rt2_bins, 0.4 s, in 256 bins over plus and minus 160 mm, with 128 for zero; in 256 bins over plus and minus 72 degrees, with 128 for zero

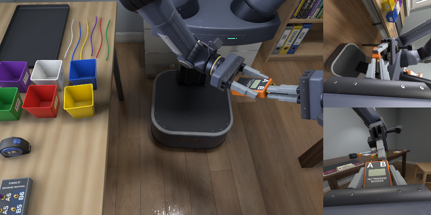R 438 87 188, 57 82 6, 82 -57 0, 60. L 475 111 212, -48 -69 -55, -48 -32 82, 8. Camera 882 -180 733, -55 0 -83, -3 100 2

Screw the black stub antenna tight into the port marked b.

0 128 128 128 128 128 128 140 128 128 128 100 68 92 255
